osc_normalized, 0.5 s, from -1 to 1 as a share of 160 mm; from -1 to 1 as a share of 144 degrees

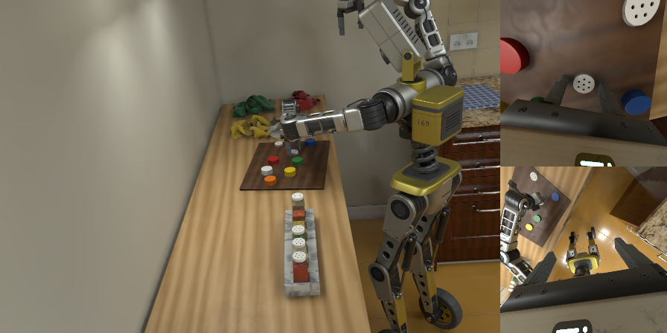R 390 -104 518, 0 0 -100, 0 -100 0, 110. L 534 150 27, 0 0 -100, 15 -99 0, 56. Base. Camera -936 1505 974, 72 -54 -45, -64 -75 -13

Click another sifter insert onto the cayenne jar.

[0.000, 0.000, 0.000, 0.000, 0.000, 0.000, -1.00, 0.000, -0.002, -0.005, 0.000, 0.000, 0.000, 0.51, 0.000, 0.000, 0.000]
